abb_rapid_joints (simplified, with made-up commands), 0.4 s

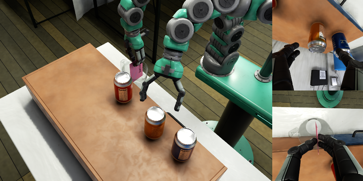R joints 15 4 10 22 -14 27 -107, 489 -394 193, 0 12 -99, 0 99 12, 0, tips 0 -9 145, 12 7 146, -12 6 146. L joints -42 10 -2 13 -29 28 -20, 631 -123 301, 52 24 -82, -42 91 0, 100, tips 0 59 146, 12 -58 147, -12 -58 147. Camera 1023 177 973, -43 -45 -78, -73 69 0
T_ROB_R: MoveAbsJ [14.8,4.4,10.3,21.7,-13.9,27.3,-107.0], v10, fine, tool0;
T_ROB_R: g_MoveTo 0.0;
T_ROB_R: Set_thumb [0.0,-9.0,144.9];
T_ROB_R: Set_index [11.5,6.6,146.4];
T_ROB_R: Set_middle [-11.5,6.3,146.5];
T_ROB_L: MoveAbsJ [-42.5,10.2,-2.2,13.4,-29.0,27.8,-19.6], v10, fine, tool0;
T_ROB_L: g_MoveTo 99.9;
T_ROB_L: Set_thumb [0.0,59.3,145.7];
T_ROB_L: Set_index [11.5,-57.7,146.8];
T_ROB_L: Set_middle [-11.5,-57.7,146.7];

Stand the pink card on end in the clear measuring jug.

T_ROB_R: MoveAbsJ [17.0,5.2,11.7,23.7,-14.4,24.2,-108.1], v150, fine, tool0;
T_ROB_R: Set_thumb [0.0,-3.3,142.3];
T_ROB_R: Set_index [11.5,0.8,143.7];
T_ROB_R: Set_middle [-11.5,1.4,144.5];
T_ROB_L: g_MoveTo 100.3;
T_ROB_L: Set_thumb [0.0,59.5,145.7];
T_ROB_L: Set_index [11.5,-58.1,146.7];
T_ROB_L: Set_middle [-11.5,-58.1,146.7];
